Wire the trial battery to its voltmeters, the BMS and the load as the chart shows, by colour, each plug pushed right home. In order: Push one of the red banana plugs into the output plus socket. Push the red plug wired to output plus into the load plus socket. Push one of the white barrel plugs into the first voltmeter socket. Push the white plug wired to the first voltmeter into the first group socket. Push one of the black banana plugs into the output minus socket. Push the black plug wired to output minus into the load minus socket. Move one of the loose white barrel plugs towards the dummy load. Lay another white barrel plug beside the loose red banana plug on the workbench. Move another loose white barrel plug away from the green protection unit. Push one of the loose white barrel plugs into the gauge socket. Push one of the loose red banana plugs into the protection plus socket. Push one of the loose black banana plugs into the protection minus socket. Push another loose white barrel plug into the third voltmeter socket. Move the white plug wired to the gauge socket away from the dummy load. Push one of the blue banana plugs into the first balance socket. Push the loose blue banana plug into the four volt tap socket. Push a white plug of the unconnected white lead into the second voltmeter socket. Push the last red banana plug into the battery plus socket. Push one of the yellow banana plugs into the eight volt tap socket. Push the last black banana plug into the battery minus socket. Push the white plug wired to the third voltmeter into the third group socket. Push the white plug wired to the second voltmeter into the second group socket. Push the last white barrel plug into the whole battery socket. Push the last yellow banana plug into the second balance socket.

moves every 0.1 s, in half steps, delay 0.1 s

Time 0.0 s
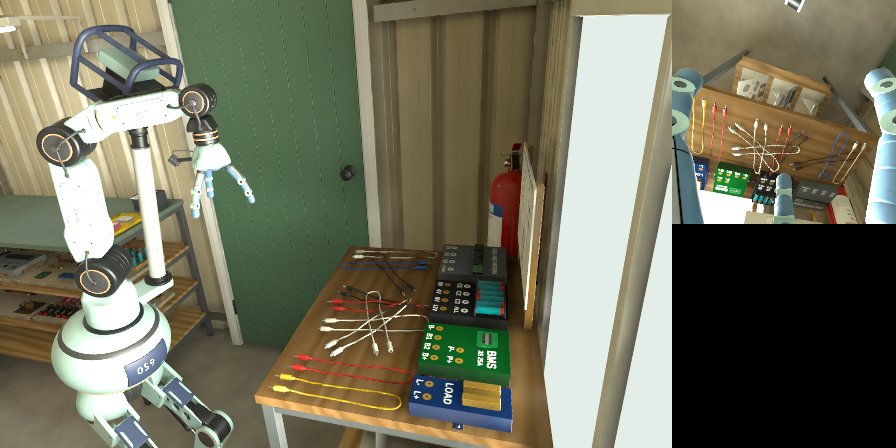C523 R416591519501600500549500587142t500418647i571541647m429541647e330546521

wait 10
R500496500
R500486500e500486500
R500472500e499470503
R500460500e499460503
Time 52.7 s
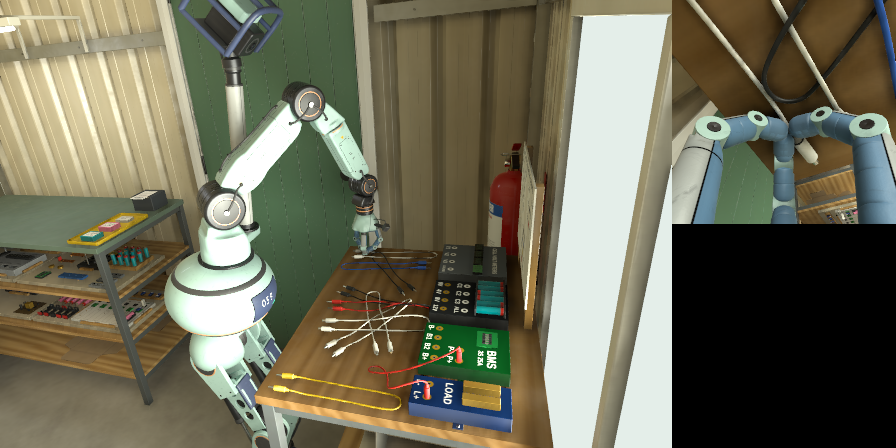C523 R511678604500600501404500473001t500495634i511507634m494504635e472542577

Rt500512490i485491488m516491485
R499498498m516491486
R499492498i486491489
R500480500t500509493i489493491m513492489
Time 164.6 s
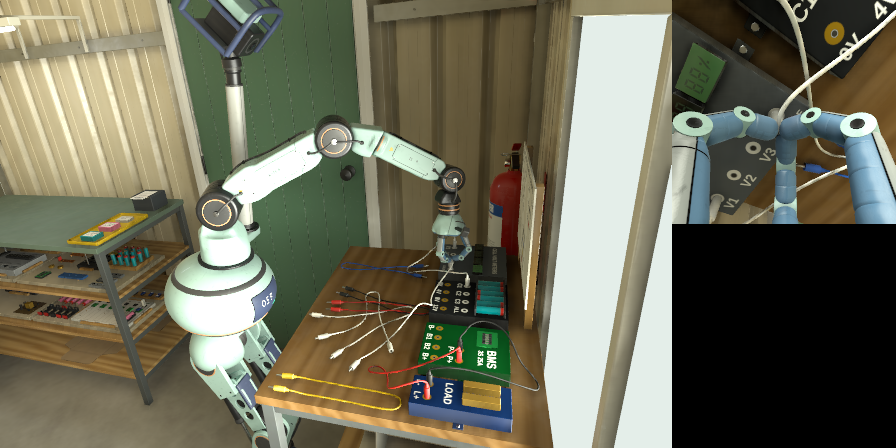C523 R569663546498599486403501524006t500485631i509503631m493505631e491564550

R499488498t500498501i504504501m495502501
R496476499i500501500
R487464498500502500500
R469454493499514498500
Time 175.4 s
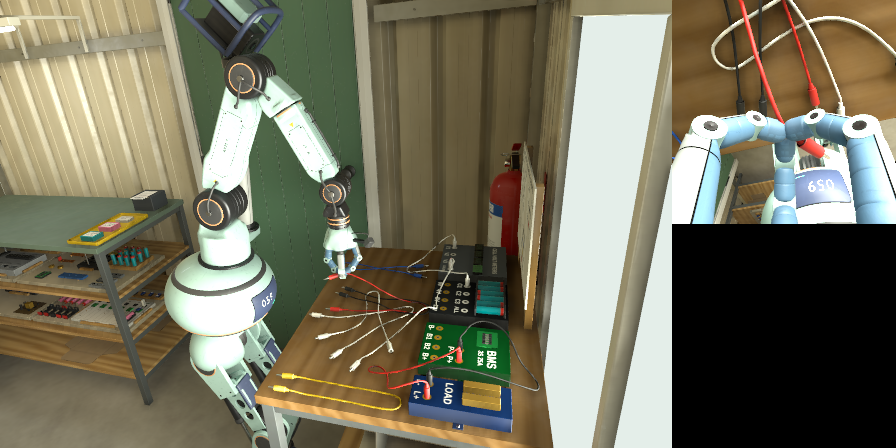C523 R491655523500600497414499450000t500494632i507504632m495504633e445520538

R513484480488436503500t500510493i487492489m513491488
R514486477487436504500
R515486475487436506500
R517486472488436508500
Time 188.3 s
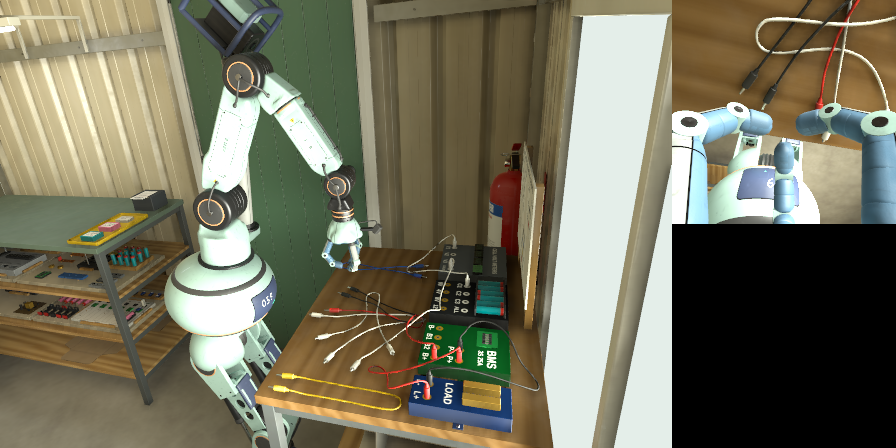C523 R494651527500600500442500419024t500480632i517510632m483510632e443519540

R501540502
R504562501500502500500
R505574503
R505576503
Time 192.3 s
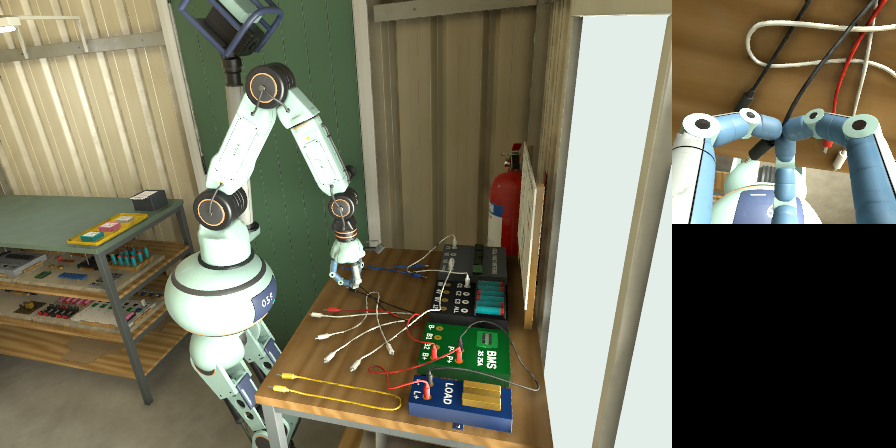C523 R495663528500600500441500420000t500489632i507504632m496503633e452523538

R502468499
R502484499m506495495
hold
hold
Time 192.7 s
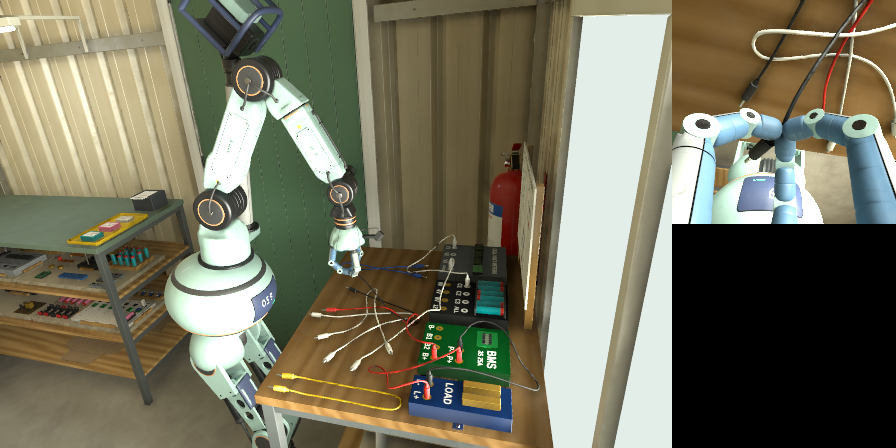C523 R495657528500600500441500420000t500489632i507504632m496503633e448521539

hold
hold
hold
hold
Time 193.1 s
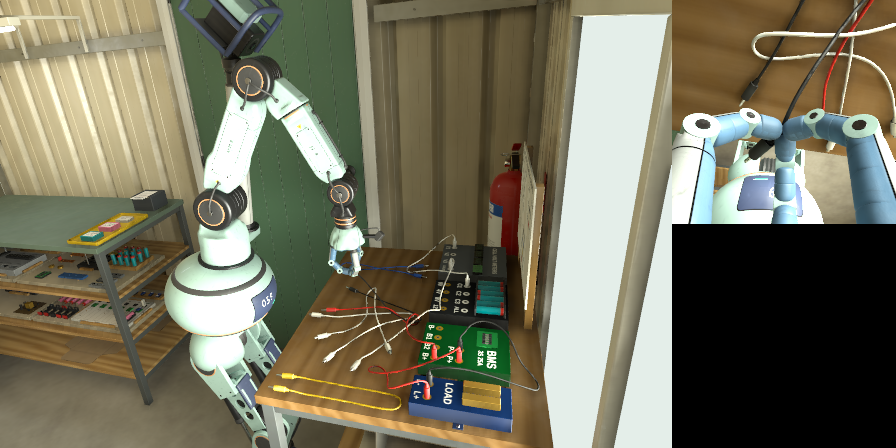C523 R495657528500600500441500420000t500489632i507504632m496503633e449521539

hold
hold
R505486496504490501500
R513472488511476503500
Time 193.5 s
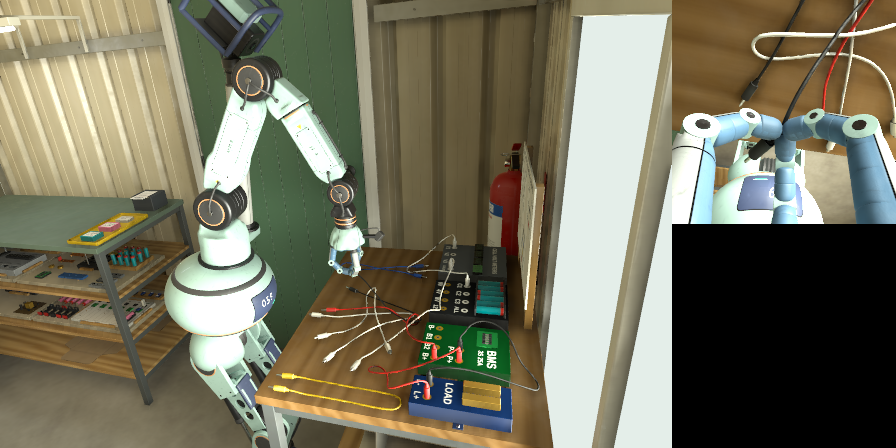C523 R495657528500600500441500420000t500489632i507504632m496503633e449521539

R531464472521462502500
R550462456532450501500i493496496
R559466447538446495500t500506496i492496494m508494493
R563474446540448486500t500507495i490495493m509494492
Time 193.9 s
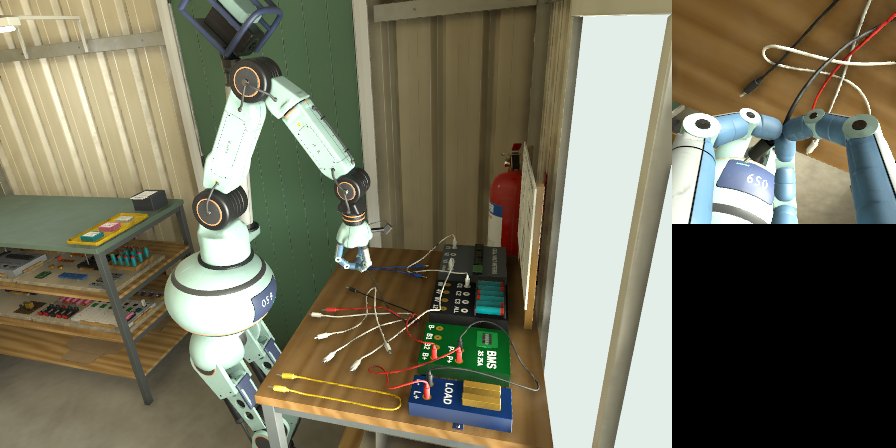C523 R501649522496599514464512407000t500489632i507504632m496503633e449522534

R561482446539452478500t500508495i489494492m511493491
R559486447540452472500t500509494i488494491m512492490
R558490448538454466500t500510493i487493489m513492488
R556496450534458461500
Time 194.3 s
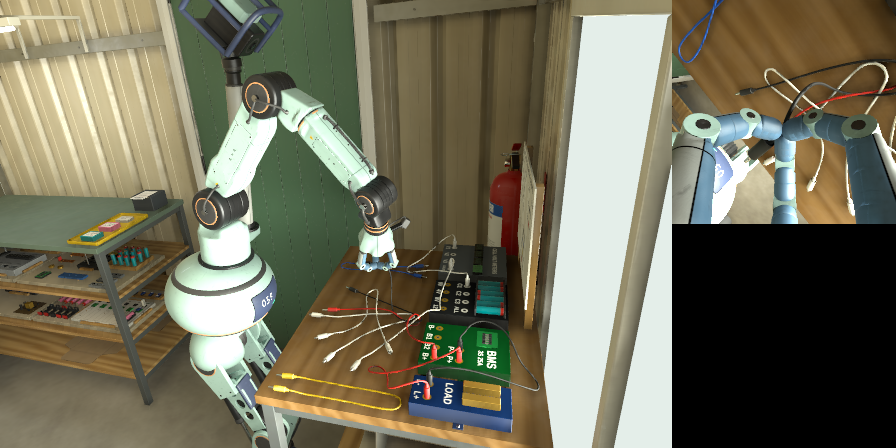C523 R516644510500589545510544411000t500489632i507503632m496503633e460535517

R552498451531460456500
R551500454530462452500
R550502456526462448500
R548506459522466448500
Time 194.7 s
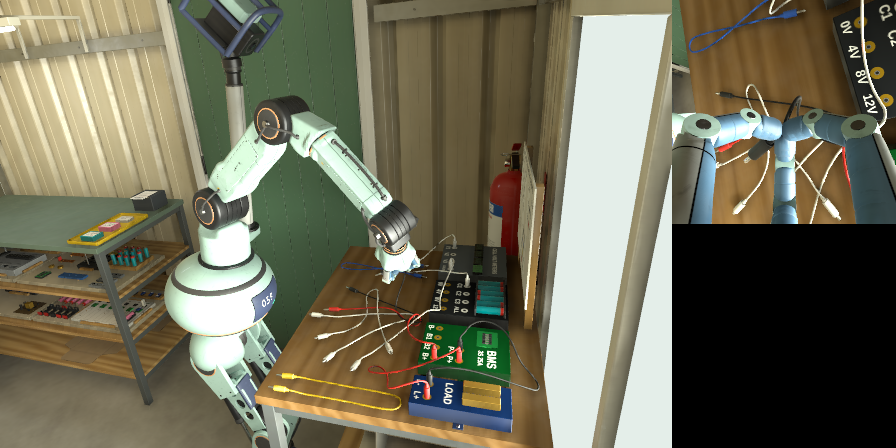C523 R528643500511575566551552432000t500490632i507503632m496503632e467549504

R549508461519468444500
R547510461517468443500
R545514462513470440500
R544518464512472440500
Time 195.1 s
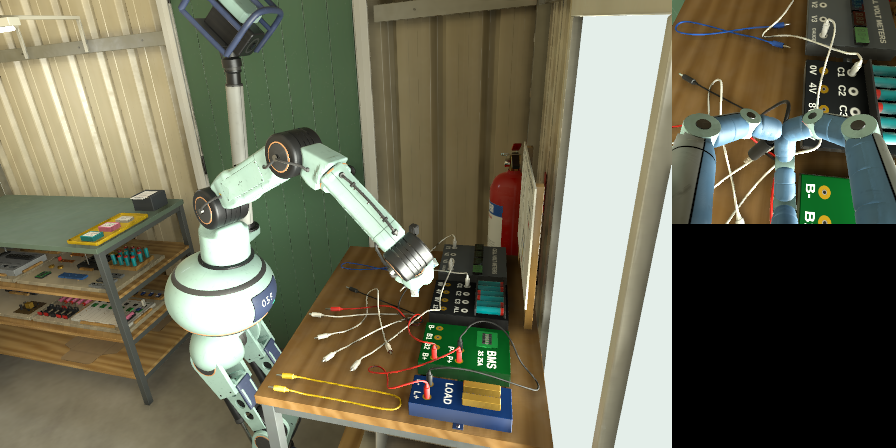C523 R538643493518560578581535453000t500490632i507503632m496503632e471562495

R542520471506474444500
R538522474504478449500
R535526477499486461500t500510493
R530530481496492472500
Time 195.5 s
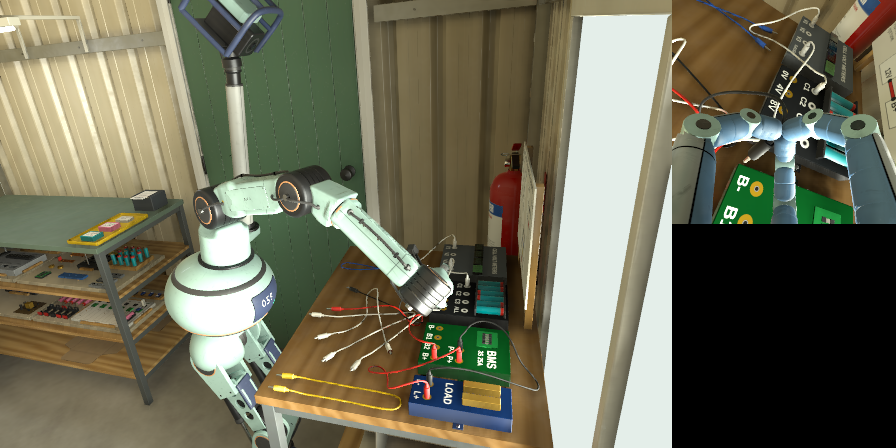C523 R547647486524547585596499473000t500490632i507503632m496503632e474583488

R521526487495496485500
R515522494496500493500t500509494i489495491m511493490
Rt500508495i490495493m510493492
Rt500505497i494497496m506496495
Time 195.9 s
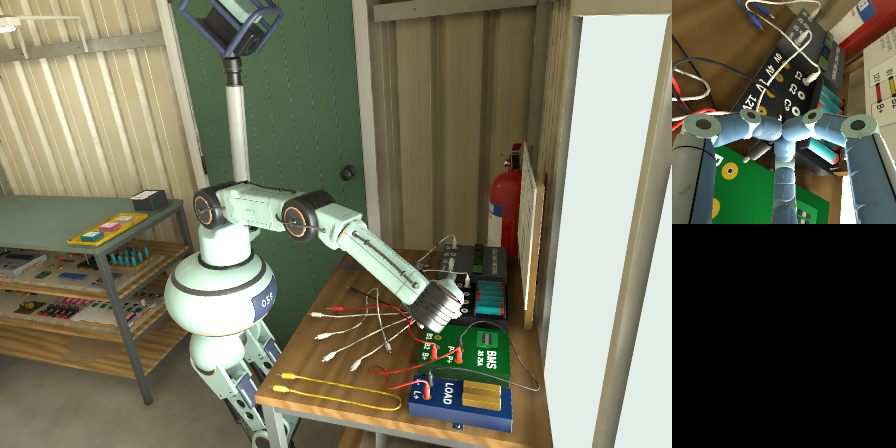C523 R552653483527546585596485478000t500490632i507503632m496503632e476595486

hold
hold
R489512491
R481522485
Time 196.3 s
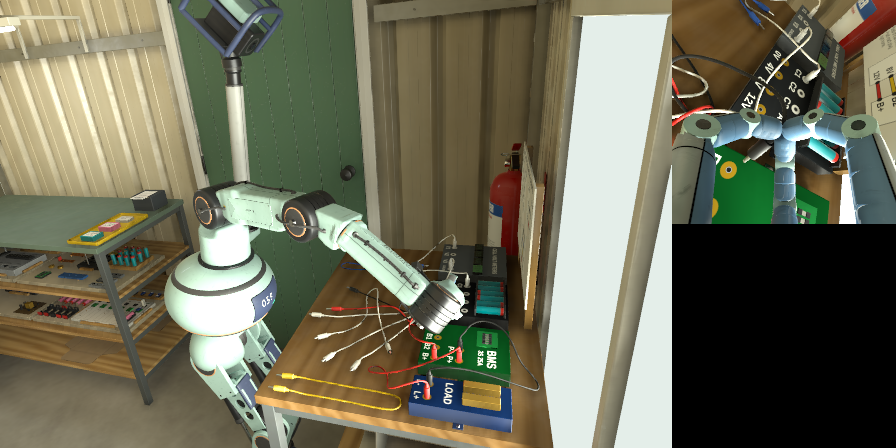C523 R552653483527546585596485478000t500489633i507503632m496503633e475595486

R486520489
R498514499
R505512503
R505510503
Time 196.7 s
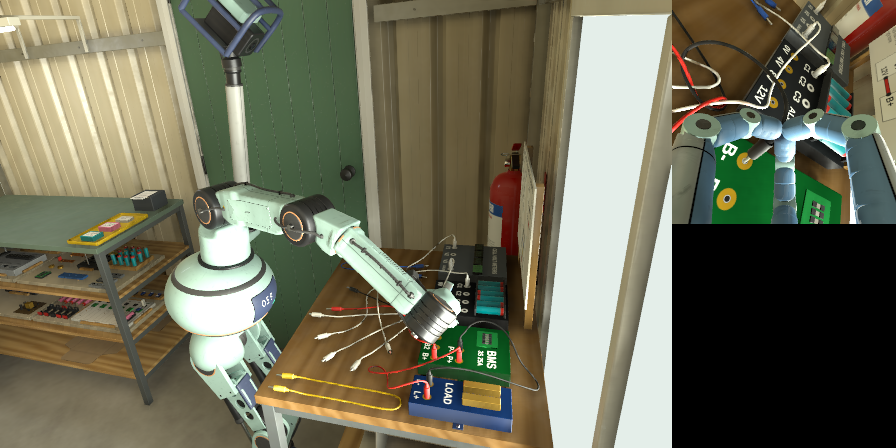C523 R549657481527546585596485477000t500489633i507503632m496503633e475597485

R502508501
R502508499
R501504496498500501500
R497500490494500502500
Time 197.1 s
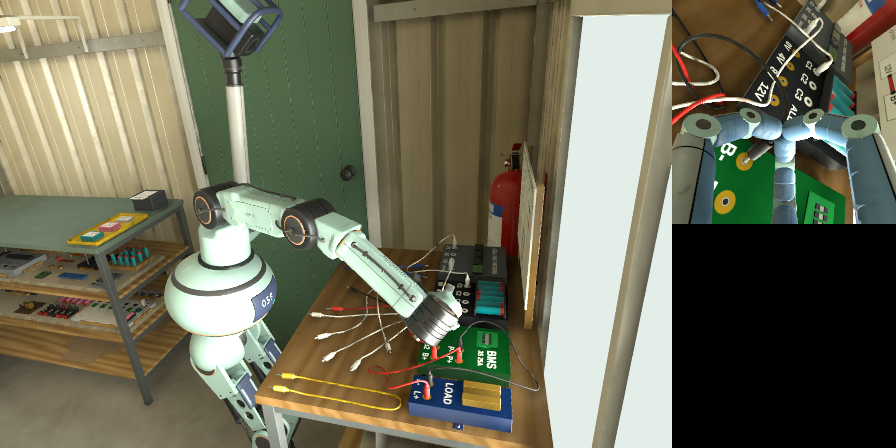C523 R550659481527546585596485478000t500489633i507503632m496503633e475599485

R494500487485500505500t500504497i495498497m505496496
R495502489472500510500
R495504491466500512500t500505496i494497496m506495495
R495506491464498513500
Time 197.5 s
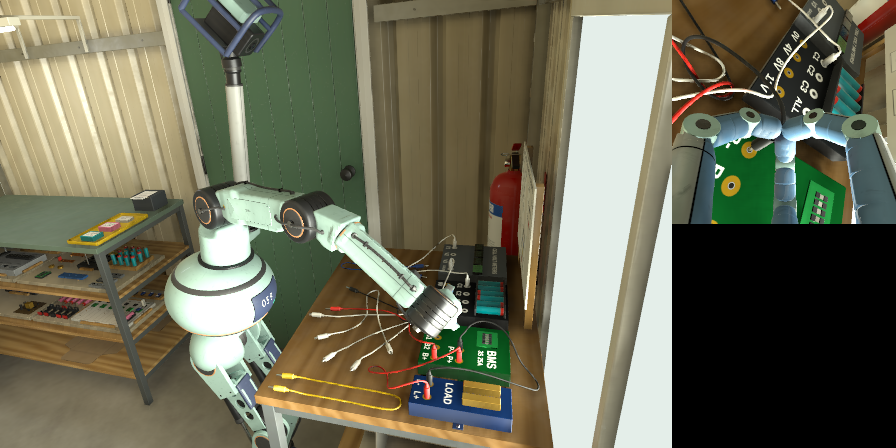C523 R549658479525557579597486479000t500489634i507503632m496504633e475592486

R498508492464498513500t500506496i493497496
R498510494464500511500m507495495
R499510498462500511500t500507495i492497495m508494494
R501508502462500513500t500508495i491497494
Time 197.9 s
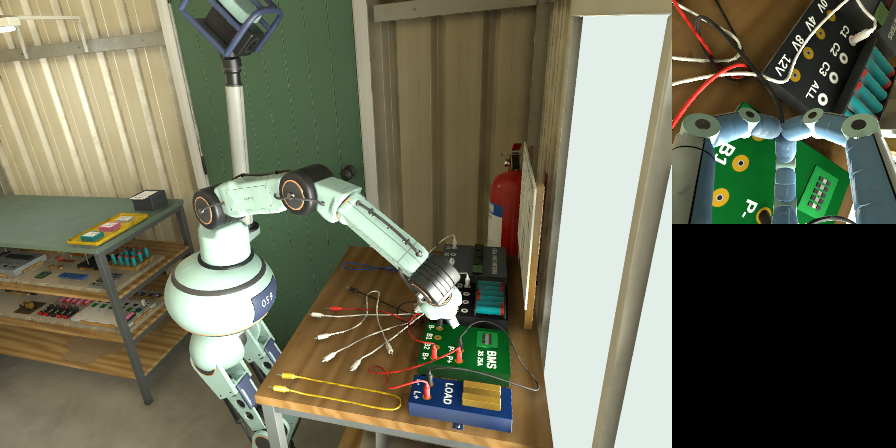C523 R548660477519577561598489483000t500488633i507503632m496504632e476578492

R501508504464500513500i491496494m509493493
R502508501464500513500t500509494i490496493
R502508501464500513500i489495493m510493492
R501508502464500511500t500510493i489495492m511492491
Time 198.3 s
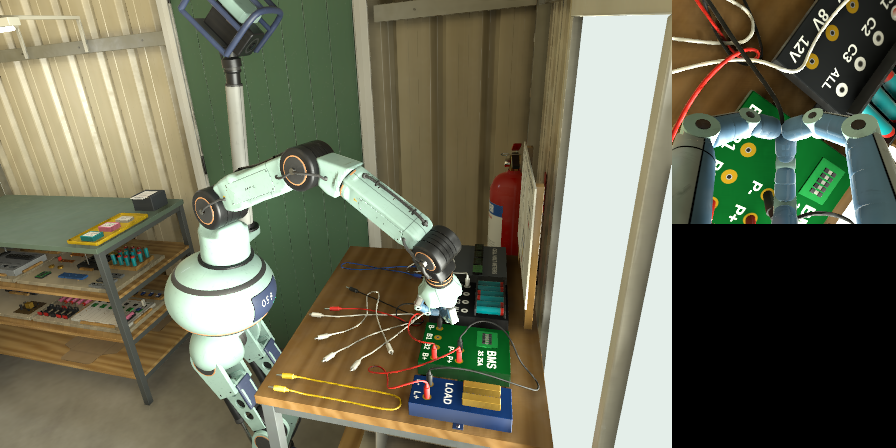C523 R548660477511593535599494485000t500489633i507502632m496504632e478565502

R501508502467498510500i488495491
R502508501474500510500i487494491m512491490
R502512499485500506500t500511492i487494490m513491489
R499516498
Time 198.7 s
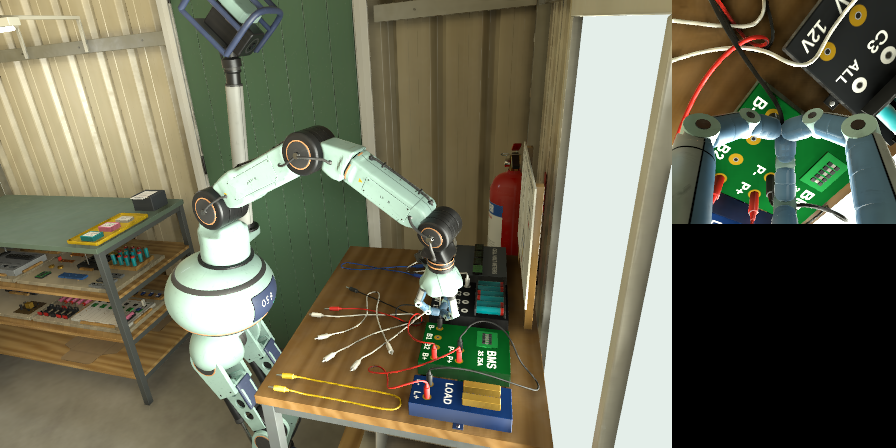C523 R549661476505599516599497486000t500489633i507502632m496504632e479561508

R499520498
R499524498
R499524498
R499522498t500511493
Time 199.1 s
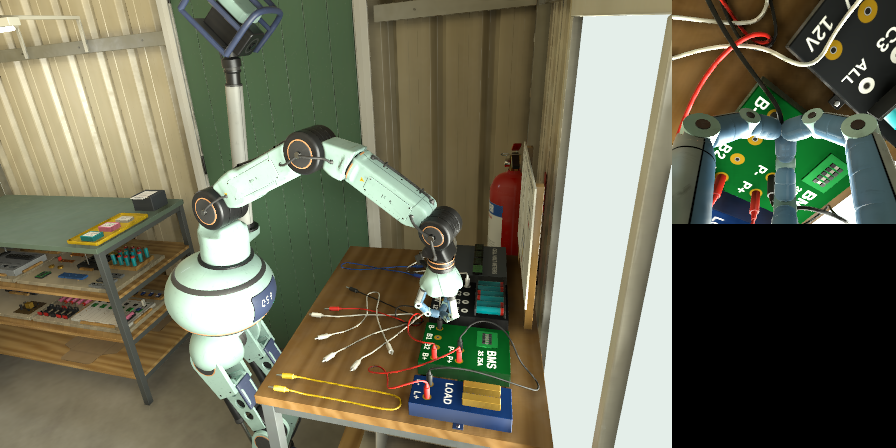C523 R548662476504599513599498487000t500489632i507502631m497504631e479561508

R499528498
R499530498
R499530498
hold
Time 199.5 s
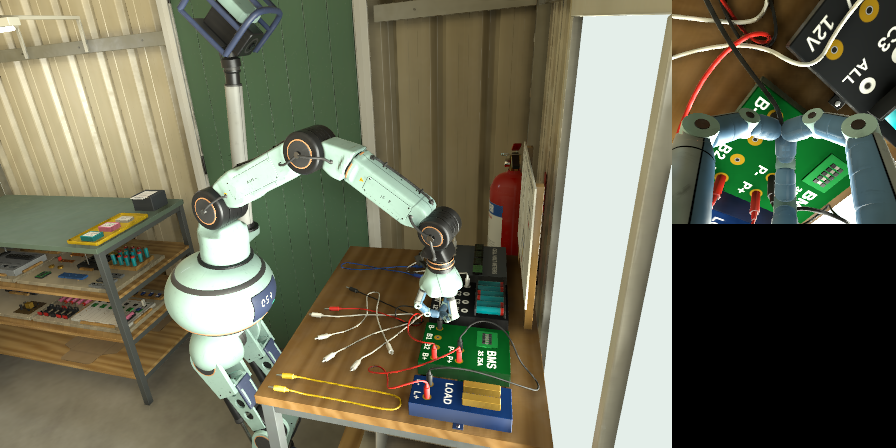C523 R548662476505599513599497486000t500489632i507502630m497504631e479562508

hold
R499522498t500509495i489495493m510492492
R499514498t500502497i497500497m501498497
R501506498t500494500i507506501m490504501
R501500498t500491501i510508502m486506502
R500494500t500491502i511508503m486506502
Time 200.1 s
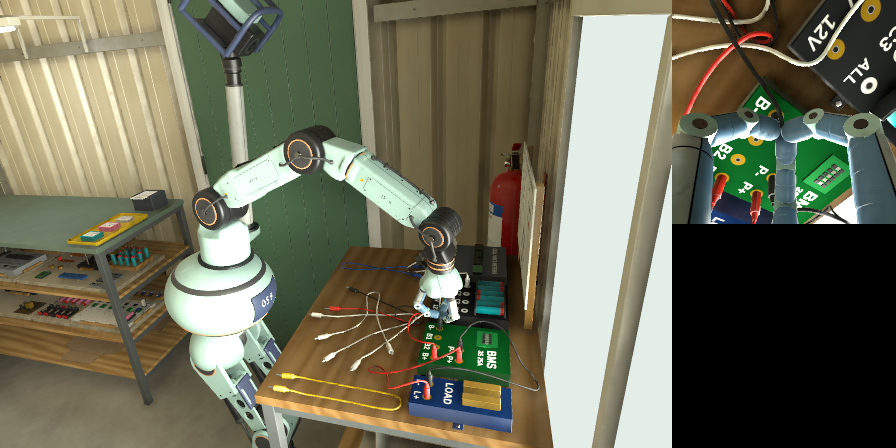C523 R548663476504599513599498487003t500487631i508503630m495505630e479562508

R498486501t500496501i506504502m492504502
R496476499499500498500i502501501m498501501
R489464499498504499500
R462446497498516501500
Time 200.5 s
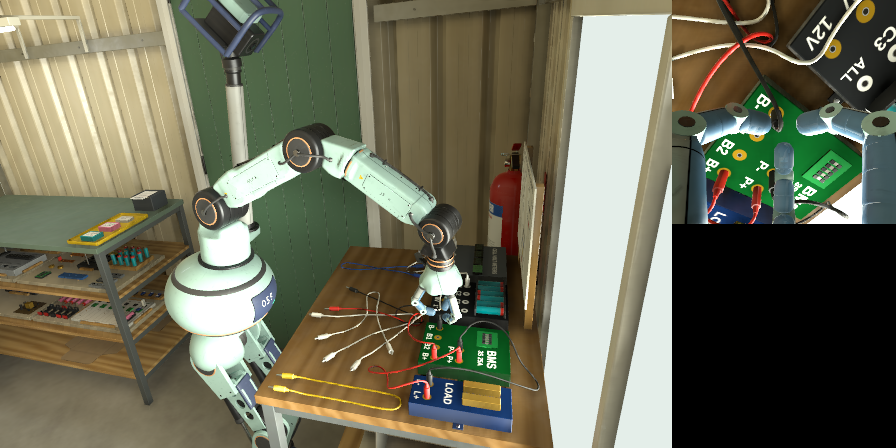C523 R548659476505599513599497486025t500480633i518510633m482510633e477557509

R432434495499528502500
R411446495498544507500
R400462492498560509500
R396478493499568511500
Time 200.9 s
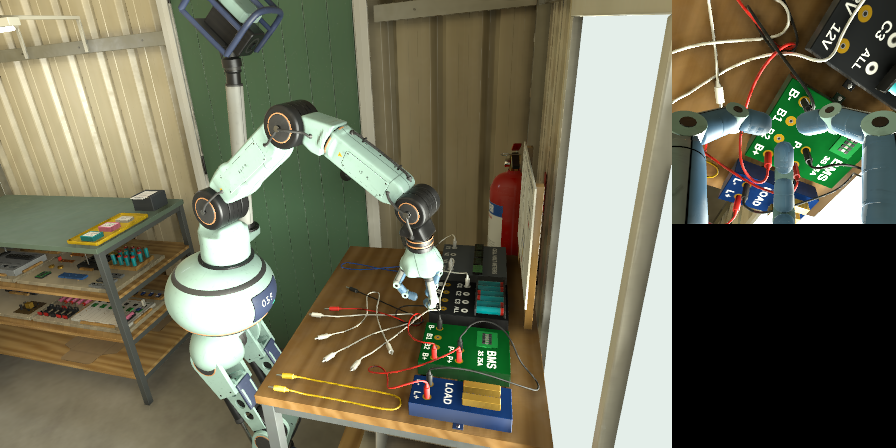C523 R532647475506599510592499460024t500480633i517510633m483510633e464540512

R400488494499566511500
R402496493497566509500
R407502494497568509500
R411506495498566509500
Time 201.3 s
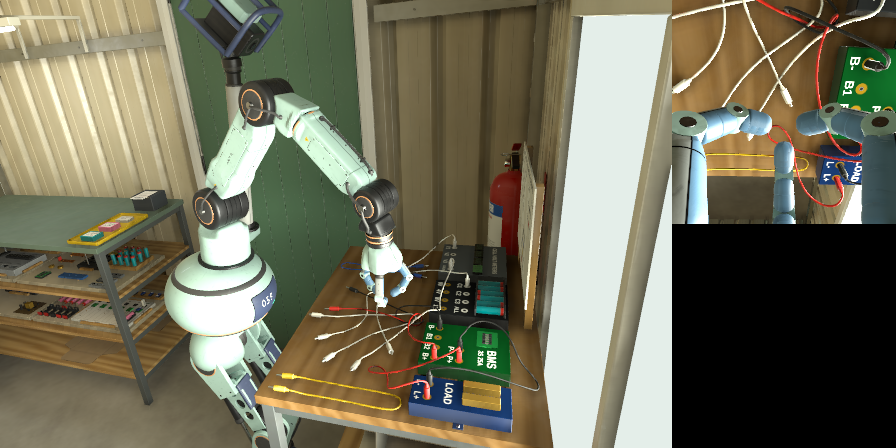C523 R513644473504600506565502424024t500480633i517510633m483510633e455532515

R412510493498566507500
R417514493496566507500
R422516496496566507500
R437520498497560505500
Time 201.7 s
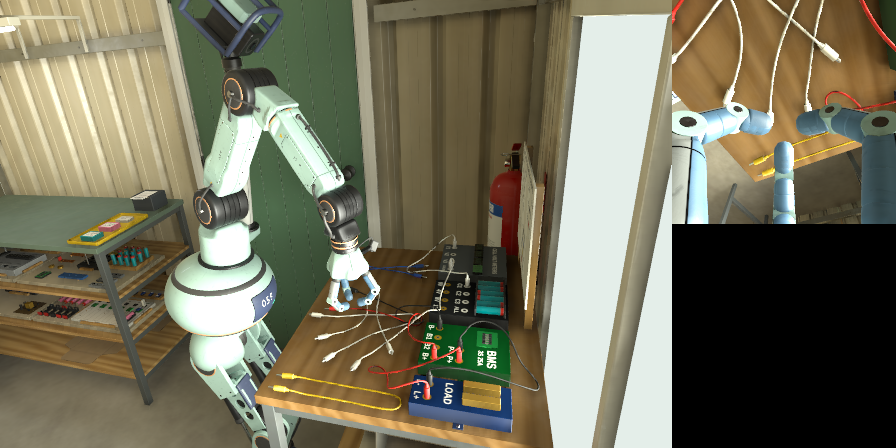C523 R491647471502600502513502401024t500480633i517510633m483510633e445525517

R453520497497550503500
R472518498497534503500
R487514498499520502500
R496508499501510502500
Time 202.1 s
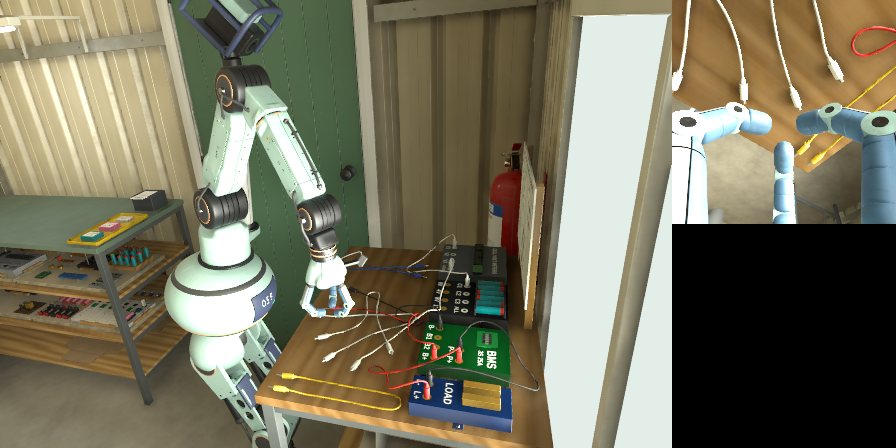C523 R482651471500600500480500402024t500480633i517510633m483510633e443525516

hold
hold
R501518502498506501500
R502540499498516501500
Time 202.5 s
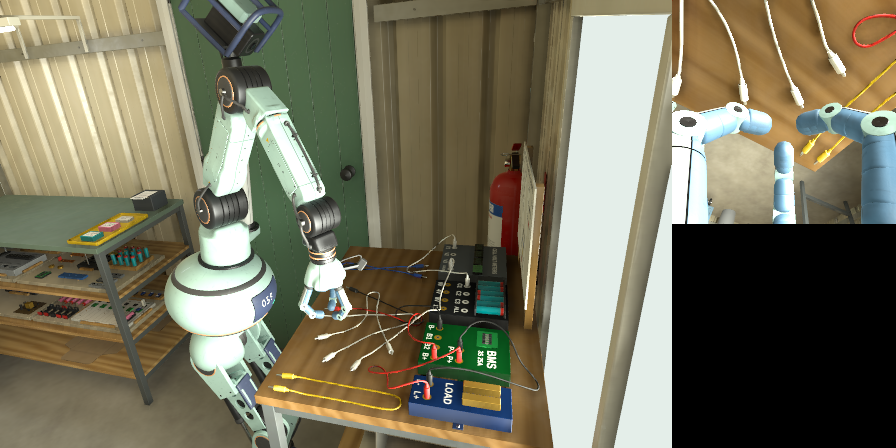C523 R482651470500600500477500403024t500480633i517510633m483510633e444525516

R505560496500524500500
R507574496500528500500
R506576498500526500500
R504568499498520499500
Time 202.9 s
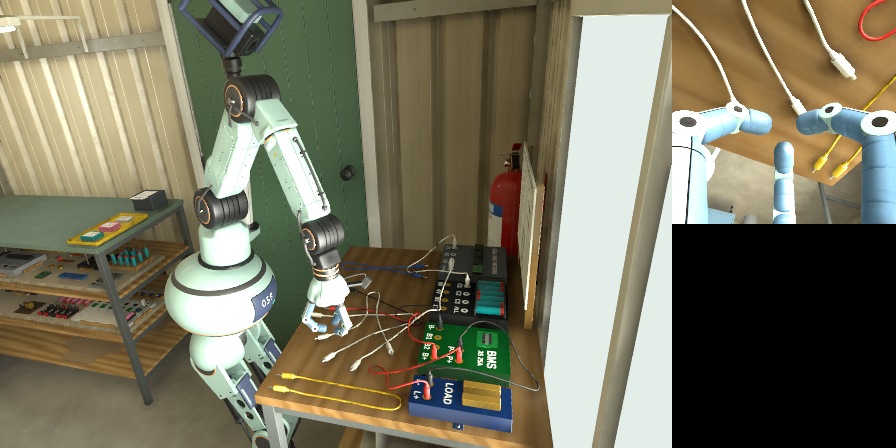C523 R483666470499600500459500409024t500480633i517510633m483510633e452534508

R502556499498512499500
R500544500
R500530500
R500518500
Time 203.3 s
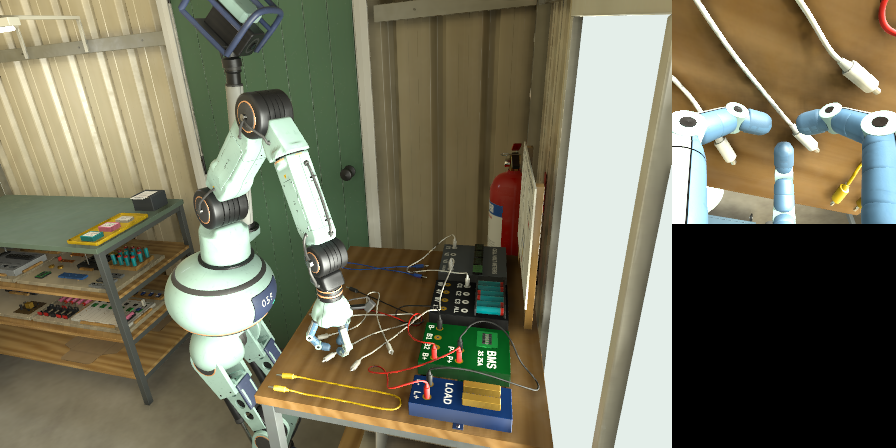C523 R483677470500600500452500412024t500480633i517510633m483510633e456539504

hold
hold
Rt500506500i496497500m505497500
hold
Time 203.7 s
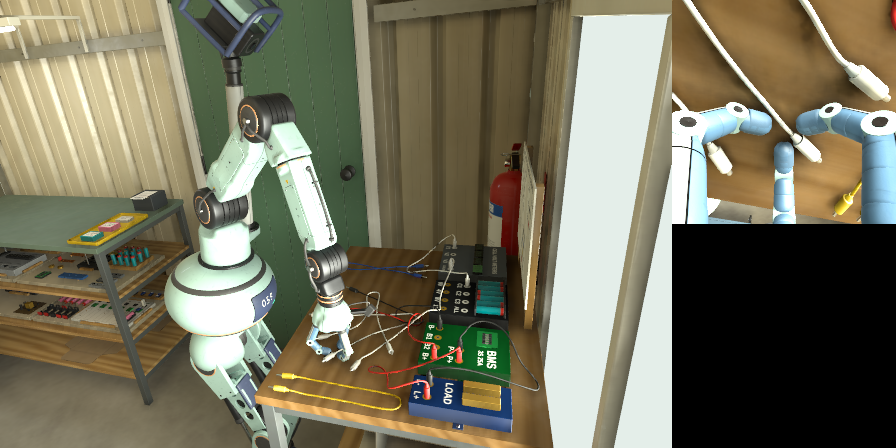C523 R483679470500600500452500412024t500480633i517510633m483510633e457540503

Rt500505500i496498500
Rt500504500i495498500m505497500
Rt500504500i496498500
Rt500504500i496498500m505497500
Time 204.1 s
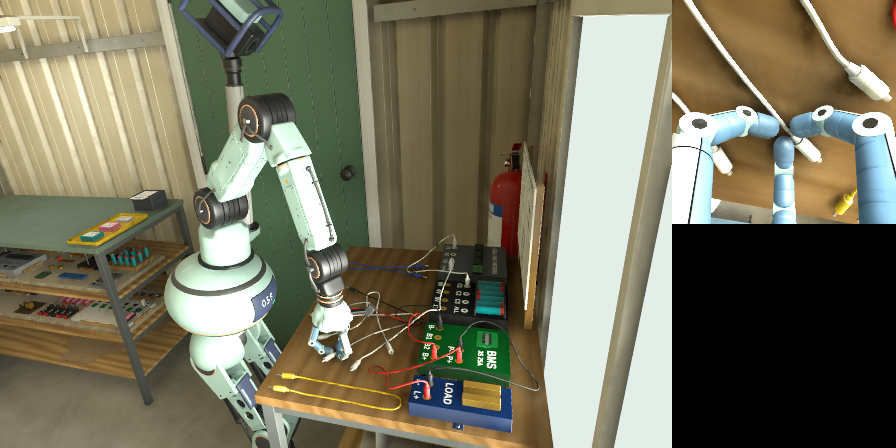C523 R483679470500600500452500412008t500488633i511507633m490506633e456540503

Rt500504500i496497500m505497500
R500502500t500505500i495497500m505498500
Rt500505499i500500499m505498499
Rt500506499m506497499
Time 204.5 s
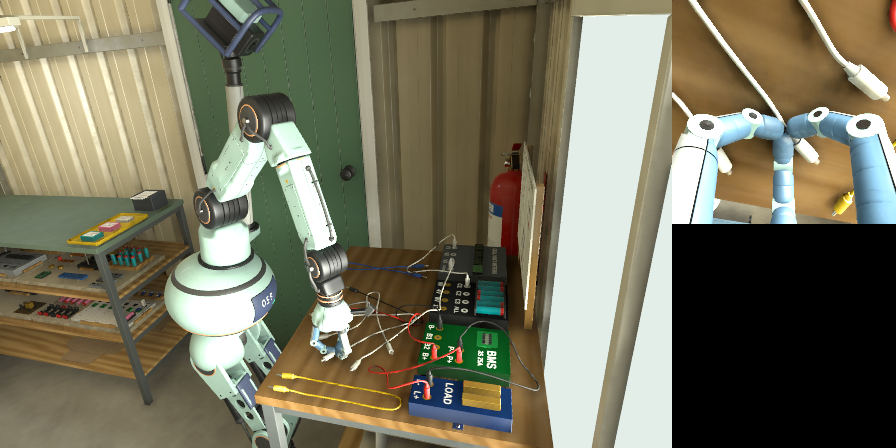C523 R483679470500600499452500412003t500491634i510506634m492504634e456540503

Rt500506499m506497499
Rt500506499m506497499
Rt500502499m503499498
Rt500505496i493495495m508495494
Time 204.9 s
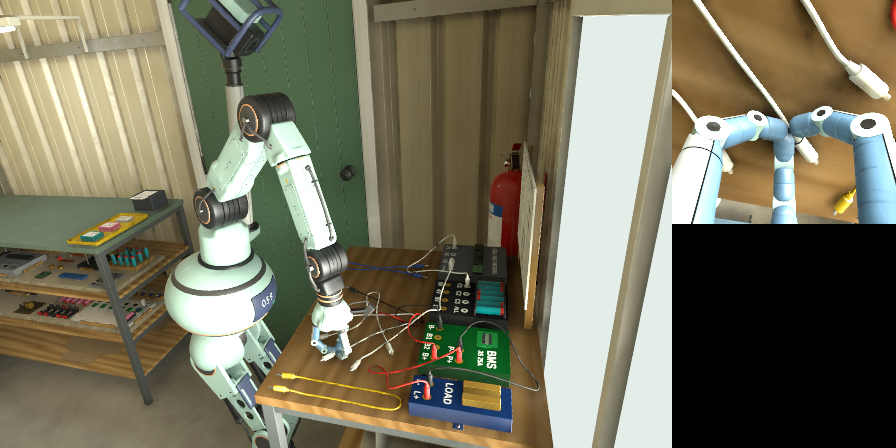C523 R483679470500600499452500412001t500495634i512507634m494504635e456540503

Rt500509493i488492491m513492489
Rt500512491i485491488m516491486
Ri486492489
R500498500
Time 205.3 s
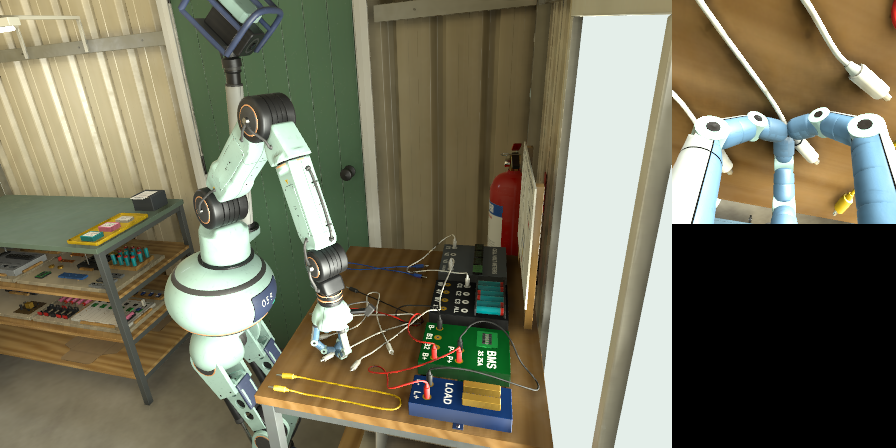C523 R483679470500600500452500412000t500495633i510506632m494503633e456540503

R500490500
R500478500t500509493i489493491m514492489
R500466500t500506496i493495495m510494493
R500454500i494496496m509495494
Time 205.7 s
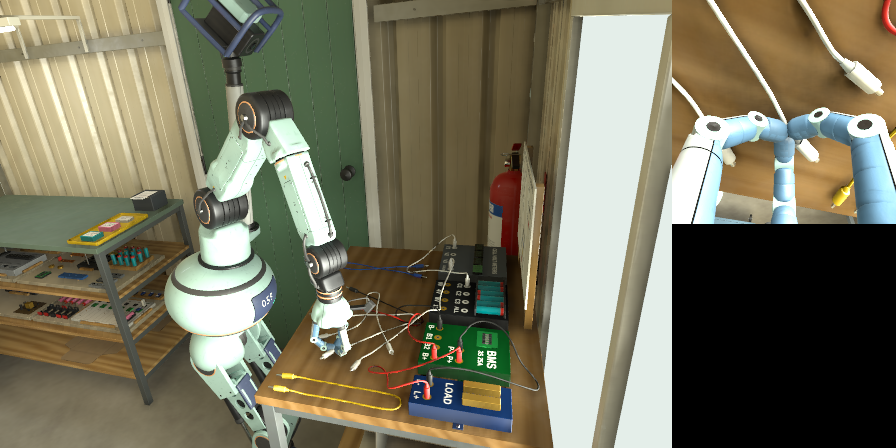C523 R483675470500600500452500412000t500495633i510506632m494504634e455538504

R500444500t500506496
R500440500
R500442500
R500452500
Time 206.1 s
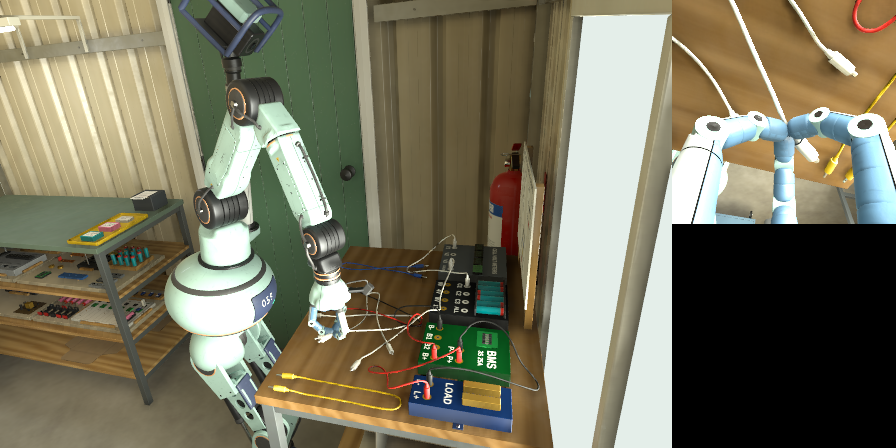C523 R483663470500600499452499412000t500495633i510506633m494504634e450531510

R501466498
R501482498
R500496500
hold
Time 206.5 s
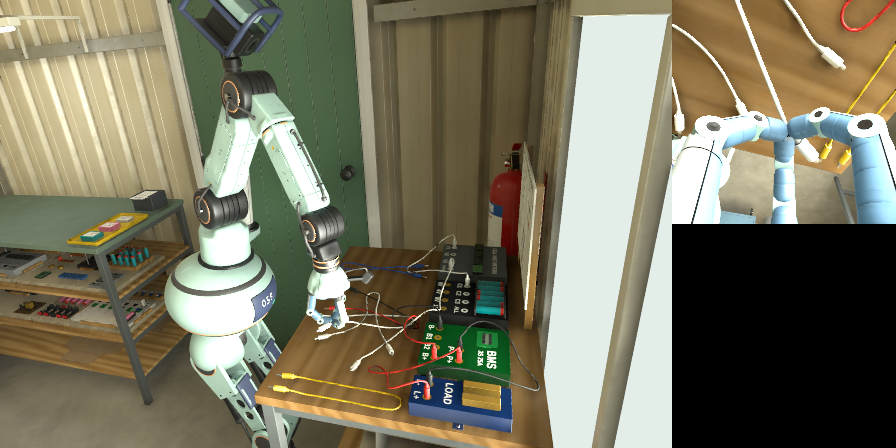C523 R483657470500600499452500412000t500495633i510506633m494504634e447528513

hold
hold
hold
R504490513500496500500
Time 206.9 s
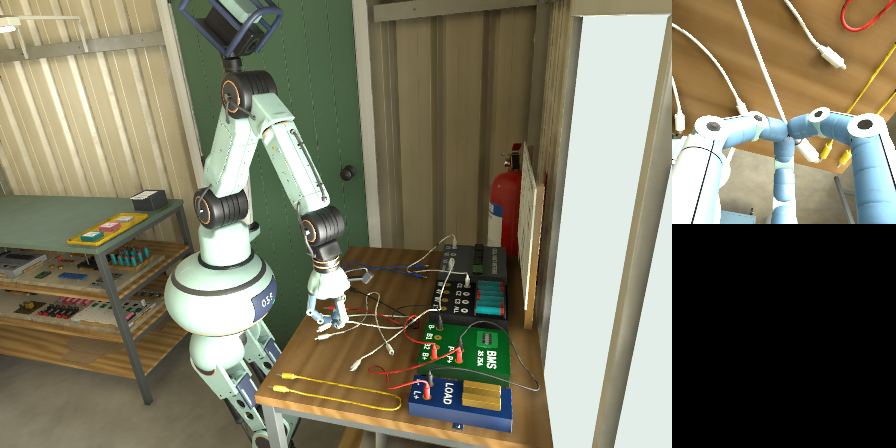C523 R483657470500600500452500412000t500495633i510506633m494504634e447528513

R507478531499492498500
R513462552497484497500
R518452570497474497500
R521448577495460497500
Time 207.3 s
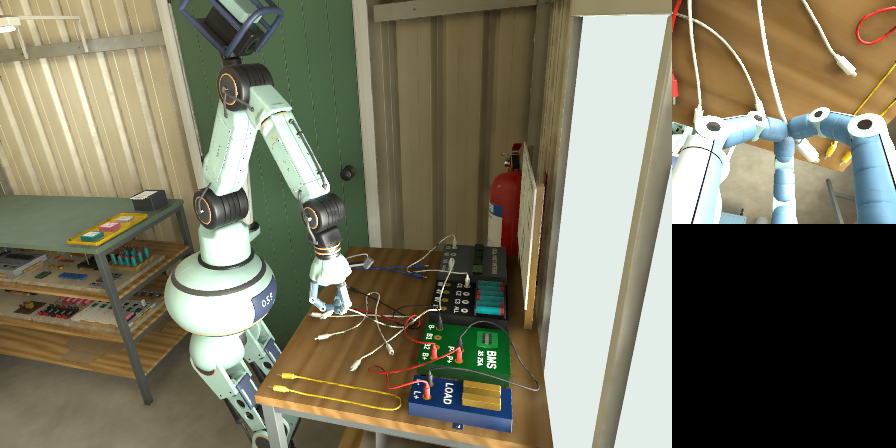C523 R486651478502600498461499408000t500495633i510506633m494504634e444524519

R522450575494446500500t500507495i492495494m511494492
R521458565492438502500t500508494i491494493m512493491
R521464558493436504500t500509493i490493492m513492489
R519470551493436506500t500510493i488493491m514492488
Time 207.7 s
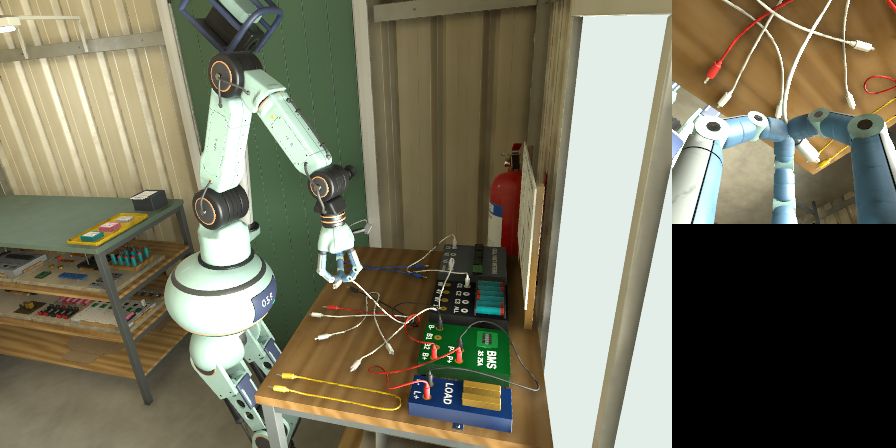C523 R490640494503600493501493400000t500495633i510506633m494504634e437517532

R519472544492434509500t500511492i487492490m516491487
R519476542490436509500t500511491i487492489m516491486
R520480540490438509500
R519482536491438511500
